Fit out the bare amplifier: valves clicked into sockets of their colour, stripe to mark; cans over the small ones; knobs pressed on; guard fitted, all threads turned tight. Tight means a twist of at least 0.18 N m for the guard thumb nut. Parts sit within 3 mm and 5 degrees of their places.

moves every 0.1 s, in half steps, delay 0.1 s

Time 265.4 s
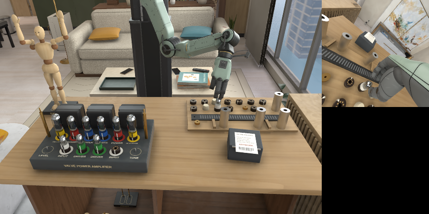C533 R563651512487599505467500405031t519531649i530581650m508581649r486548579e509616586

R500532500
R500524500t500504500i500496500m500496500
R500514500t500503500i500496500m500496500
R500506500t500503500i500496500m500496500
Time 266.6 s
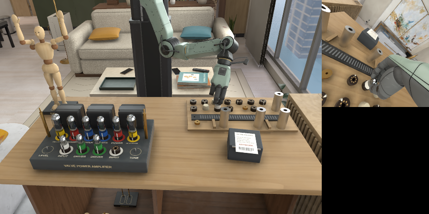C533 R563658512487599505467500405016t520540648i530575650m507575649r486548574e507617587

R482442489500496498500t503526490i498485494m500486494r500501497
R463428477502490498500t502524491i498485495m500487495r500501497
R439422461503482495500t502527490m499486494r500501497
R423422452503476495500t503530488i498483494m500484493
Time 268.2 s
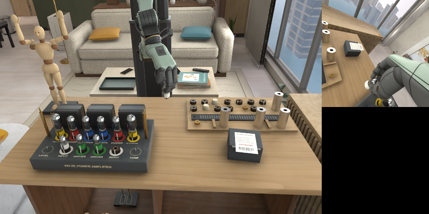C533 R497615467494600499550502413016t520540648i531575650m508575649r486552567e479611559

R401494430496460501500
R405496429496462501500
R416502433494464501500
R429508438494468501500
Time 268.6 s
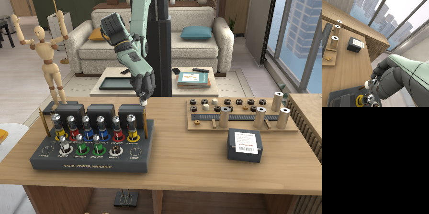C533 R475614451495600495574501433016t520540648i531575650m508575649r486552567e466601545

R438512443494472503500
R449512449494476503500
R459512457496478503500
R462514461496480503500
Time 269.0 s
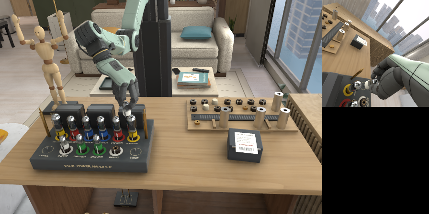C533 R462617439496600491586500450016t520540648i531575650m508575649r486552567e457589534

R464514460494482503500
R465514464494484503500
R469512467496484503500
R474510472496486503500
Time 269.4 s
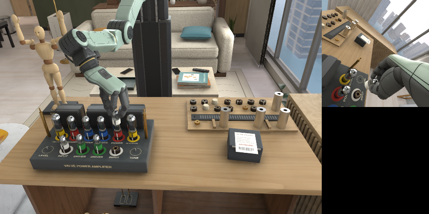C533 R454620430495599488593500462016t520540648i531575650m508575649r486552567e451577526

R485504485
R495502497498498500500
R500500500
hold
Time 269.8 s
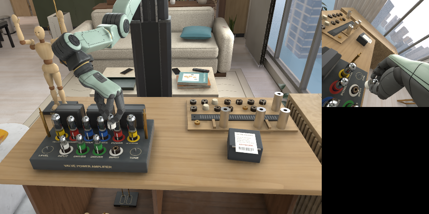C533 R451621427495599487595500467016t520540648i531575650m508575649r486552567e449568522

Rt504535485i497480492
R500502500
R500510500e500508498
R500524502e500522498
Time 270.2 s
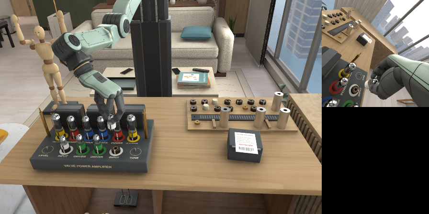C533 R451621427495599486594500467016t520540648i531574650m508575649r486552567e449569522

R500538502e500532498
R500542500e500532498
R500536500e500530498
R500528500e500530498
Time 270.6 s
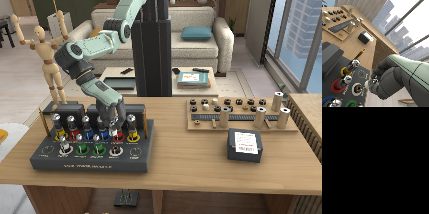C533 R451630427495599487595500467016t520540648i531574650m508575649r486552567e449574522

R500528500e500532498
R500532500e500534498
R500534500e500534498
R500534500e500534498
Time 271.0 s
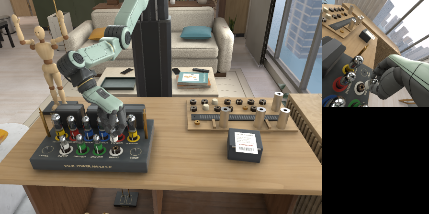C533 R451637427495599486594500467016t520540648i531574650m508575649r486552567e449581522

R500526502e500534498
R500512502e500526498
Re500512498
hold
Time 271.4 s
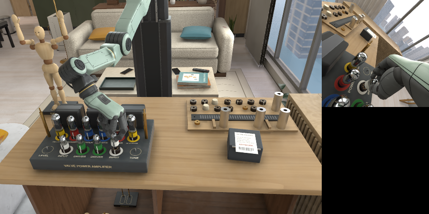C533 R451641427495599486595500467016t520540648i531574650m508575649r486552567e449588522

R500500500502500500500
hold
hold
R498502500498500498500
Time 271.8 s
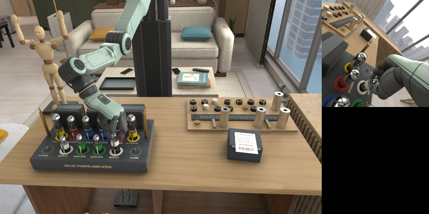C533 R451641428495599487595500467016t520540648i531574650m508575649r486552567e449588522

R498504500497500494500
R498508502
R498512502
R500516502
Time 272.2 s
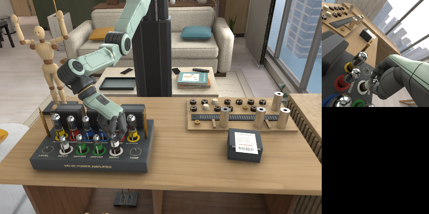C533 R451642428498599486594497467016t520540648i531574650m508575649r486552567e448588522

R502516502
hold
R500502500
hold
